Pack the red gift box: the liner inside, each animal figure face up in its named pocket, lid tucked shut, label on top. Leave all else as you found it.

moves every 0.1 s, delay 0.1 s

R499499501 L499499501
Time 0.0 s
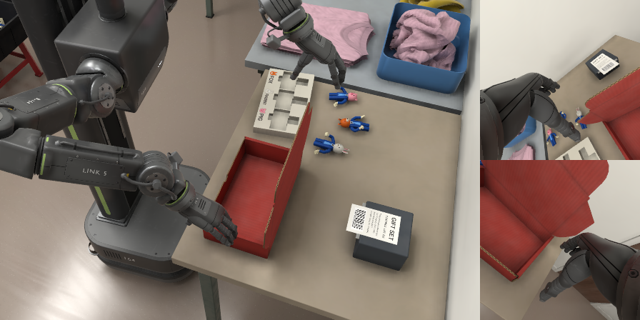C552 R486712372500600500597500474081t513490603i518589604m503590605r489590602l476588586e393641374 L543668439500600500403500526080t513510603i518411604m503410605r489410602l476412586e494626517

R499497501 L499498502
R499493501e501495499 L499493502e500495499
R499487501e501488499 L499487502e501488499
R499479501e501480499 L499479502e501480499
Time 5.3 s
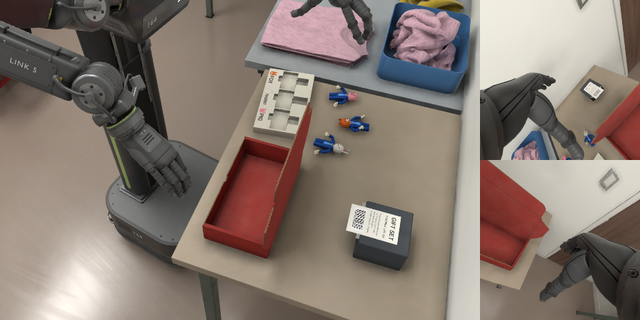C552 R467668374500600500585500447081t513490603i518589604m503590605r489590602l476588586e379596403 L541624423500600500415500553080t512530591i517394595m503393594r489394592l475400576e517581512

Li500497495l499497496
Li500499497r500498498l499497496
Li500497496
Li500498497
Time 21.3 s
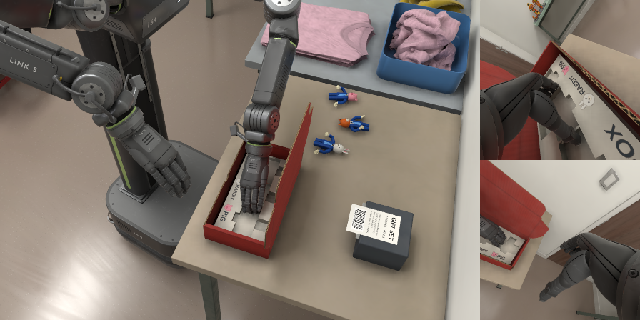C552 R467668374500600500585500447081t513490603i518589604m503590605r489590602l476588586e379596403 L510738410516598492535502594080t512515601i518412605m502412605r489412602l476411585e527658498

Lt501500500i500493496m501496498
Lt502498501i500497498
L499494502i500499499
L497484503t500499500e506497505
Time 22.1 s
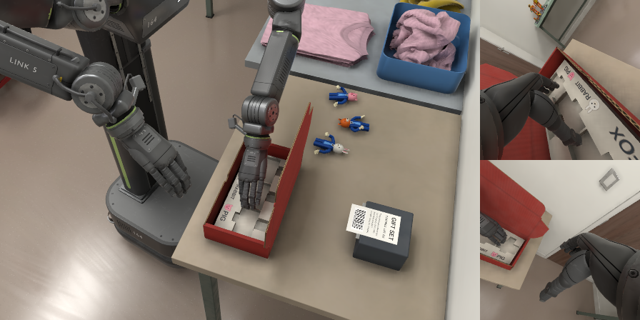C552 R467668374500600500585500447081t513490603i518589604m503590605r489590602l476588586e379596403 L509730411516598492535502594080t513515600i517409603m503406603r489405599l477408583e530654500

L493458505
L496475504
hold
hold
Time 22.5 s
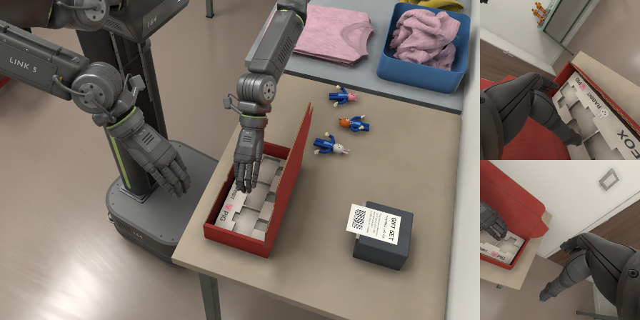C552 R467668374500600500585500447081t513490603i518589604m503590605r489590602l476588586e379596403 L506716412516598492535502594080t513515600i517409603m503406603r489405599l477408583e534645502

L499499501
hold
L499499501
R499494502e501497499 L499495501e499495499
R500486502e501489499 L499487502e499487499
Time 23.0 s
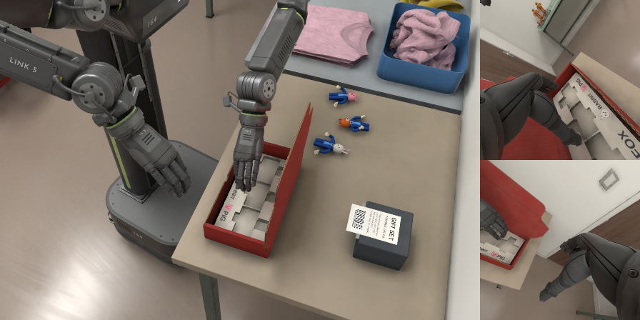C552 R467668374500600500585500447081t513490603i518589604m503590605r489590602l476588586e379596403 L506715412516598492535502594080t513515600i517409603m503406603r489405599l477408583e534645502

R500477502e500480500 L500477502e500478499
R499469502e500475501 L500469502e500472500
R499468502e500474500 L500468502e500471499
R499469501e500473499 L499469501e499472499
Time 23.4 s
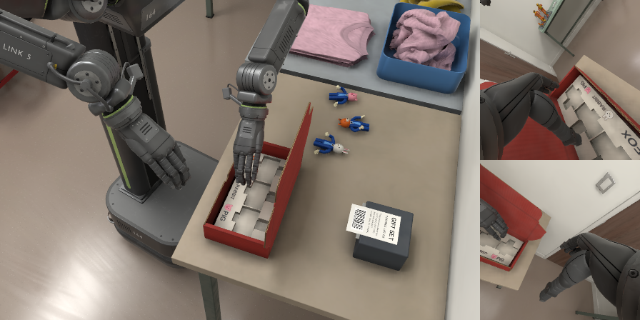C552 R467660375500600500585500447081t513490603i518589604m503590605r489590602l476588586e379590404 L506707412516598492535502594080t513515600i517409603m503406603r489405599l477408583e534639502

R500471501e501473498 L499471501e499472499
R500473501e501473498 L500473501e499474499
R500479502e502476496 L500479502e498477498
hold
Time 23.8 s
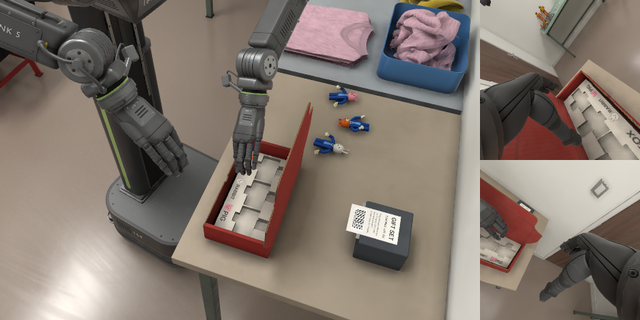C552 R467651374500600500585500447081t513490603i518589604m503590605r489590602l476588586e379581404 L506698412516598492535502594080t513515600i517409603m503406603r489405599l477408583e534629502

hold
L499498501
hold
hold
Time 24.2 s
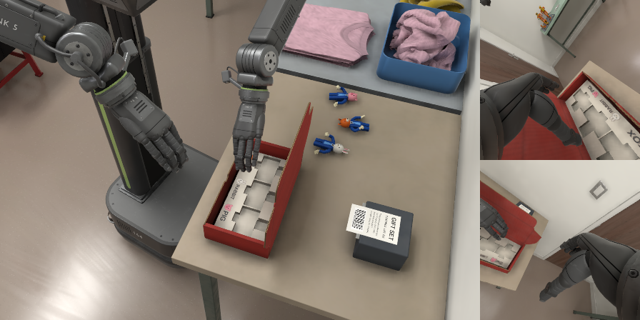C552 R467649375500600500585500447081t513490603i518589604m503590605r489590602l476588586e379577403 L506696412516598492535502594080t513515600i517409603m503406603r489405599l477408583e534626502

hold
B501499498
B507496489
B518489473
R500500498 B530481456
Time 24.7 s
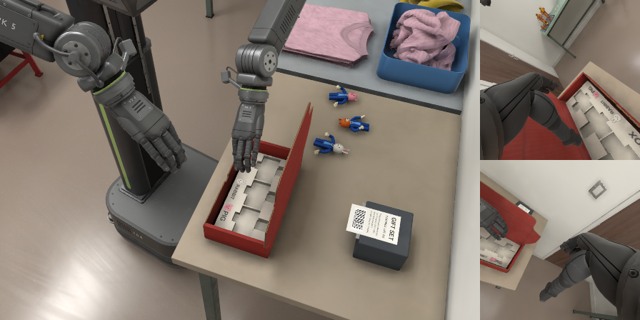C552 R466648374500600500584500446081t513490603i518589604m503590605r489590602l476588586e378577403 L505696411516598492536502593080t513515600i517408603m503406603r489405599l477408583e534626499

B538475443
B543473436
Li500498498 B543472436
Li500497498 B539474441
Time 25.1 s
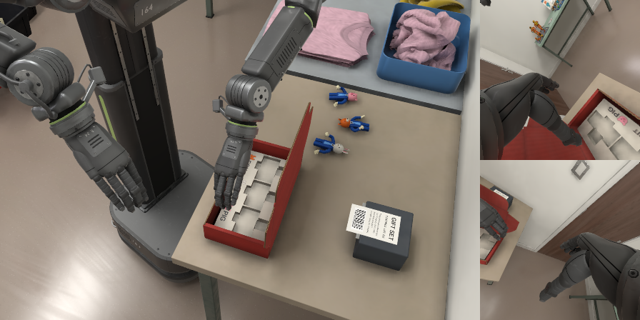C552 R451649352500600500575500434081t513490603i518589604m503590605r489590602l476588586e369577396 L496696383514598490550502586080t513515600i517408603m503406603r489405599l477408583e538626467

Li500498498 B532479451
B522486465
B511493483
hold
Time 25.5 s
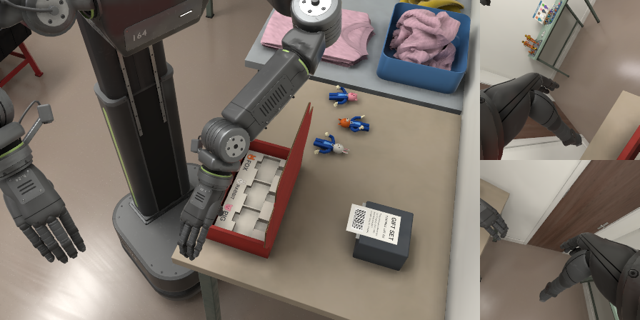C552 R433649335500600501564500423081t513490603i518589604m503590605r489590602l476588586e359577392 L482696359513598488562502578080t513515600i517409603m503406603r489405599l477408583e538625436

hold
hold
hold
hold
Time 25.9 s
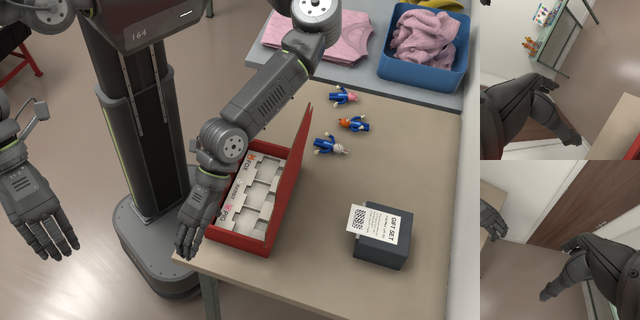C552 R433648336500600500564500423081t513490603i518589604m503590605r489590602l476588586e359577391 L482695359512598487563502578080t513515600i517409604m503406603r489405599l477408583e537626435

hold
hold
hold
hold
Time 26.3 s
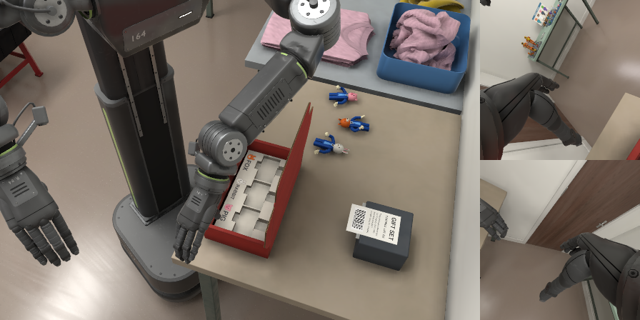C552 R433649335500600501564500423081t513490603i518589604m503590605r489590602l476588586e359577391 L482696358512598488563502578080t513515600i517409604m503406603r489405599l477408583e537626434

hold
hold
Li501495497l500499499
Li500496498m500503501
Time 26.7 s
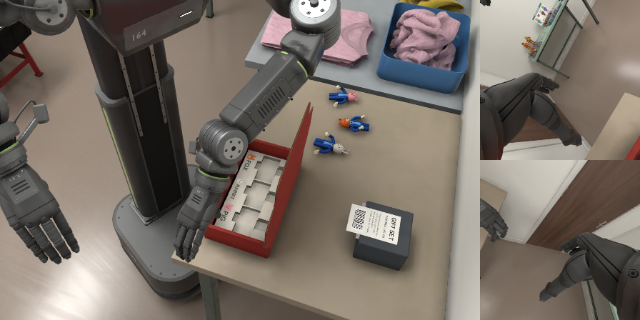C552 R433649335500600500564500423081t513490603i518589604m503590605r489590602l476588586e359577391 L482696358512598488563502578080t513515600i517409603m503406603r489405599l477408583e537626434

Lt499499501i498498499m500519499r500513502l500504502
Lt500497502i497501500m500547485r501539496l501526507
Lt500496503i496502501m501550466r502556473l504551494
Lt500496502m502533463r502544459l505552470
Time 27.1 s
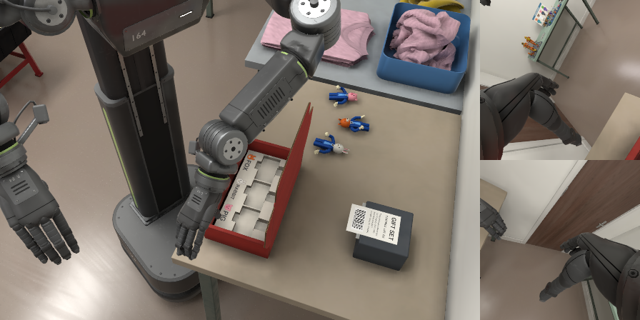C552 R433649335500600500564500423081t513490603i518589604m503590605r489590602l476588586e359577391 L482696358512598488563502578080t513515601i515409603m503430600r489423601l477417588e537626434

Lr502520466l504529462
Ll501507476
Lm500501497l500500489
L501499502t500498501i500506502r500499495l500499495
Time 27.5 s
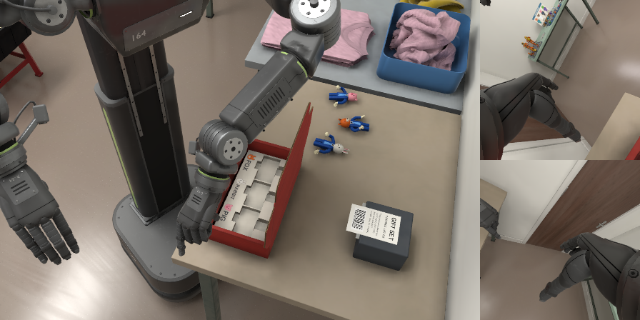C552 R433649335500600500564500423081t513490603i518589604m503590605r489590602l476588586e359577391 L482696358512598488563502578061t513511603i513411604m505463564r492467560l482468555e537626434

L507493510t500493501i500512501
L516484520500499500500t500488501i500516501
L528475532500497500500t500488501i500512500
L537468541500496500500i500511500
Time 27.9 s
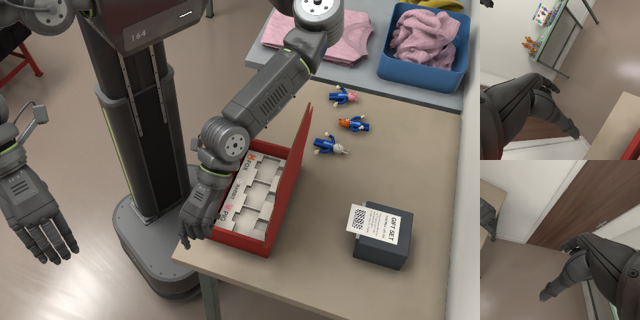C552 R433649335500600500564500423081t513490603i518589604m503590605r489590602l476588586e359577391 L484694360512598487563502578049t513505604i513423605m505464563r492466556l482467550e540624436

L543465547500494500500t500496499i500505500
L545464549501492500500t500497498i500505500
L546465549501490500500t500493499i500504500
L547467549501489500500t500490500
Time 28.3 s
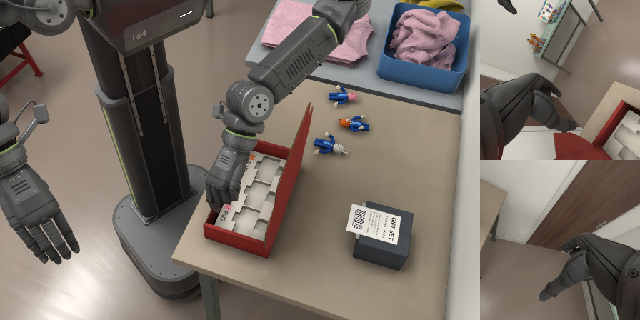C552 R433649335500600500564500423081t513490603i518589604m503590605r489590602l476588586e359577391 L497683374513598488558503581034t513495605i513433605m505464563r492466555l482467550e554617449

L549470549501487500500t500497500i500505500
L552473550501486500500i500501500
L554478550502483500500t500497500
L556483550502481500500t500493499i500506499m500500499
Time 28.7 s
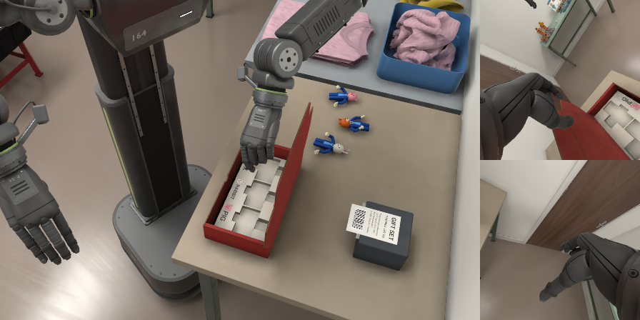C552 R433649335500600500564500423081t513490603i518589604m503590605r489590602l476588586e359577391 L513673390514598490546503589026t513489605i513437605m505464562r492466555l482467550e566610469

L556489549502479500500t500499500i499500500m501500500
L557495549501477500500t500499500e507499568
L558503548501475500500i500497500
L558511548501473500500
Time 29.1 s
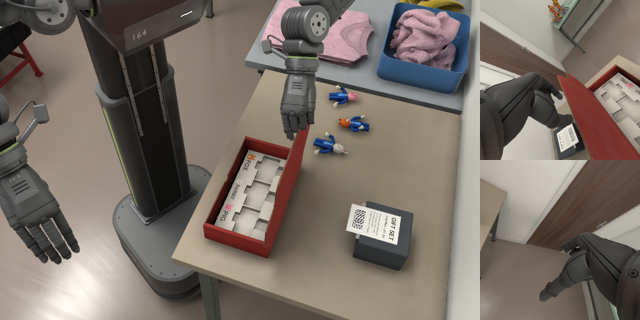C552 R433649335500600500564500423081t513490603i518589604m503590605r489590602l476588586e359577391 L531669406516599494525502597022t513486604i512438605m506464562r492466555l482467550e571609492

L556519547502470500500
L554526546502467500500
L551531543502465499500
L548534541502464499500
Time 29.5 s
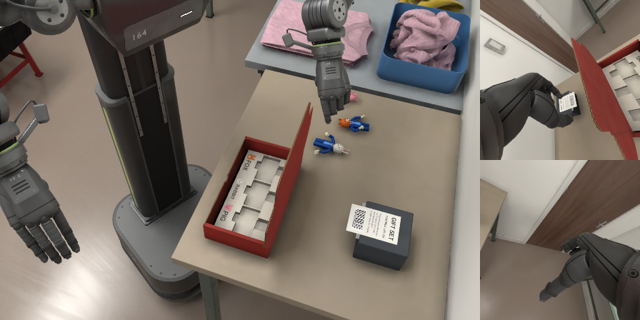C552 R433649335500600500564500423081t513490603i518589604m503590605r489590602l476588586e359577391 L550674421516599500492501600022t513485604i513437605m506464562r492466555l482467550e570613512

L544536537502463499500
L539537534502463499500
L535536531502462499500e500509500
L532535529501462499500
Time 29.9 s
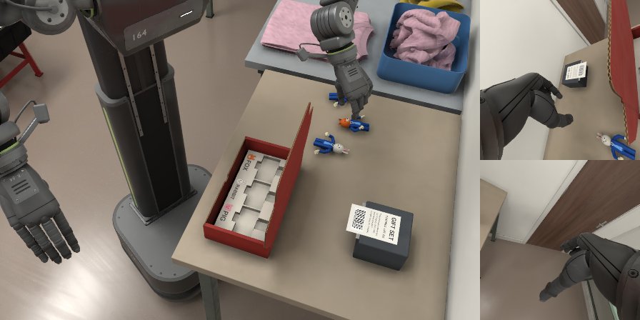C552 R433649335500600500564500423081t513490603i518589604m503590605r489590602l476588586e359577391 L565685434514599509453499588022t513485604i513437605m506464562r492466555l482467550e567618520

L528533527501462499500
L525531525501462499500
L523530523502462500500
L522528521502462500500
